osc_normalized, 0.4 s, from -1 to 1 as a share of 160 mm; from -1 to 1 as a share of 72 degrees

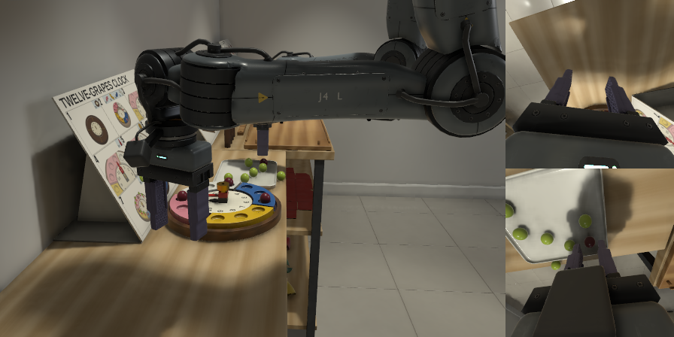R 368 -356 56, 0 0 -100, 26 -97 0, 30. L 300 250 122, 0 0 -100, 99 -16 0, 59. Base. Camera 14 746 403, 31 -89 -33, -94 -33 0

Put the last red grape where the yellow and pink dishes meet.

[-0.004, 0.000, -0.172, 0.000, 0.000, 0.000, 0.37, 0.000, 0.000, 0.000, 0.000, 0.000, 0.000, -0.26, 0.000, 0.000, 0.000]
